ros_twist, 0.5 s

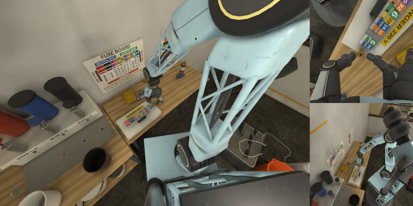R 442 142 112, 0 0 -100, 44 90 0, 30, tips 0 -28 176, 30 124 157, 0 26 178, -30 125 157. Camera 10 193 757, 55 -8 -83, -15 -99 0

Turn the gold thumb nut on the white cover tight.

twist: {linear: {x: 0.000, y: 0.002, z: -0.009}, angular: {x: 0.00, y: 0.00, z: 1.07}}
gripper: {position: 0.031}
thumb: {thumb_x: 0.000, thumb_y: 0.000, thumb_z: 0.000}
index: {index_x: 0.000, index_y: 0.000, index_z: 0.000}
middle: {middle_x: 0.000, middle_y: 0.000, middle_z: 0.000}
ring: {ring_x: 0.000, ring_y: 0.000, ring_z: 0.000}
